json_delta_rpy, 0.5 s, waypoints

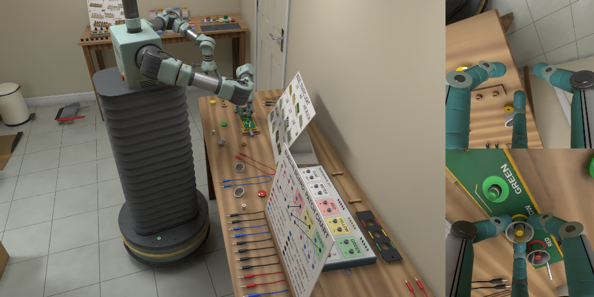R 508 -109 46, 1 1 -100, -25 97 1, 23, tips 0 -20 146, 17 10 146, -17 10 146. L 457 272 76, 0 0 -100, 2 100 0, 41, tips 0 29 147, 25 -14 146, -25 -14 146. Base. Camera -227 -1591 1016, 30 75 -58, 92 -40 -4

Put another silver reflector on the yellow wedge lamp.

{"right": {"grip": 0.23, "thumb": {"thumb_x": 0.0, "thumb_y": -4.9, "thumb_z": 0.1}, "index": {"index_x": 4.5, "index_y": 2.5, "index_z": 0.2}, "middle": {"middle_x": -4.2, "middle_y": 2.5, "middle_z": 0.2}}, "left": {"position": {"x": 0.0, "y": 0.1, "z": 0.0}, "thumb": {"thumb_x": 0.0, "thumb_y": -0.4, "thumb_z": -0.1}, "index": {"index_x": 0.1, "index_y": -0.1, "index_z": -0.1}, "middle": {"middle_x": 0.0, "middle_y": -0.2, "middle_z": -0.1}}, "base": {"forward": 0.0, "left": 0.1, "turn_left": 0.0}}
